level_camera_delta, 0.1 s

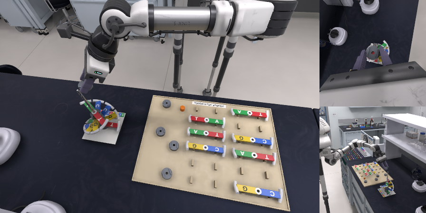R -246 371 325, -63 76 -14, -23 -1 97, 38. Base. Camera 668, -5 84 53, 100 6 0

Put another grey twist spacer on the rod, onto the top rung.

R495500499500500500492
